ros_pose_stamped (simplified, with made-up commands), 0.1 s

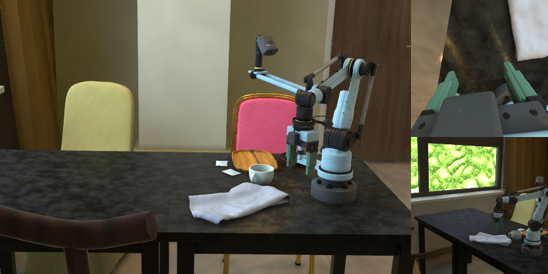R 254 77 177, 0 0 -100, -6 -100 0, 80. Camera 1415 1206 717, -56 -79 -27, -82 57 2
pose: {position: {x: 0.2536, y: 0.0772, z: 0.1771}, orientation: {x: -1.000, y: 0.032, z: 0.000, w: 0.001}}
gripper: {position: 0.0798}

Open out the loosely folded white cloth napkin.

pose: {position: {x: 0.2548, y: 0.0428, z: 0.1641}, orientation: {x: -0.990, y: 0.144, z: 0.000, w: 0.001}}
gripper: {position: 0.0448}
